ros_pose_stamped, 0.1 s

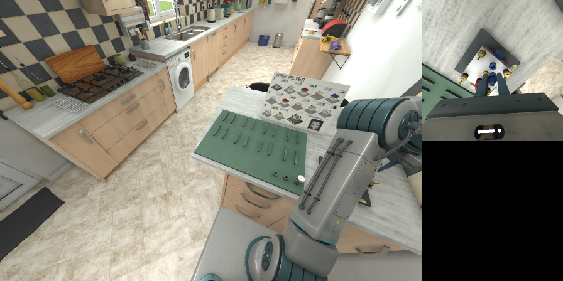R 547 -312 160, -1 1 -100, -72 -69 0, 19. Base. Camera -6 182 669, 59 27 -76, 42 -91 0
pose: {position: {x: 0.5467, y: -0.3121, z: 0.1597}, orientation: {x: -0.920, y: 0.393, z: 0.006, w: 0.000}}
gripper: {position: 0.0191}
base: {forward: 0.0000, left: 0.0000, turn_left: 0.000}

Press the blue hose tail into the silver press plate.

pose: {position: {x: 0.5489, y: -0.3166, z: 0.1445}, orientation: {x: -0.920, y: 0.393, z: 0.004, w: -0.001}}
gripper: {position: 0.0065}
